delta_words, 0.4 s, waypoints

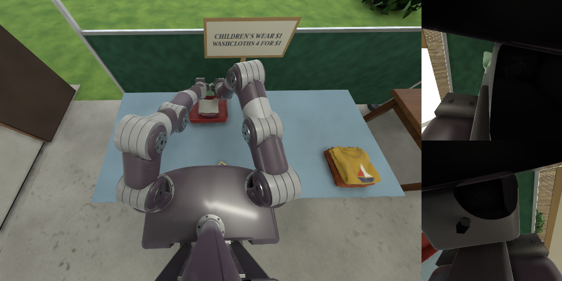R 35 669 691, -16 56 82, -2 -83 56, 2. L -54 668 690, 1 58 81, 2 81 -58, 3. Base. Camera 840, 0 91 42, 100 0 0

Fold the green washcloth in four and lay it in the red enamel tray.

R down 16 near 28 tipnear 1 close 2 L left 1 down 16 near 28 tipnear 1 close 3 B500500500
